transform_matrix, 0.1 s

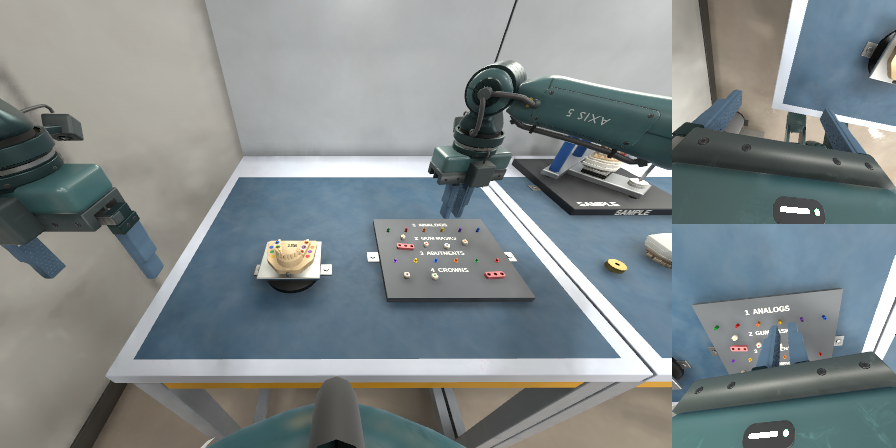R 502 -219 63, 0 -1 -100, 13 -99 1, 13. L 311 277 124, 0 0 -100, 0 -100 0, 110. Base. Head 0 40. Camera 114 0 353, 77 0 -64, 0 -100 0
right matrix: 0.991 0.131 0.000 0.502 0.131 -0.991 -0.007 -0.219 -0.001 0.007 -1.000 0.063; gripper: 0.013
left matrix: 1.000 0.000 0.000 0.311 0.000 -1.000 0.000 0.277 0.000 0.000 -1.000 0.124; gripper: 0.110
base: 0.000 0.000 0.000
head: 0.001 0.697

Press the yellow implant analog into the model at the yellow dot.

right matrix: 0.991 0.132 -0.001 0.503 0.131 -0.991 -0.007 -0.214 -0.002 0.007 -1.000 0.051
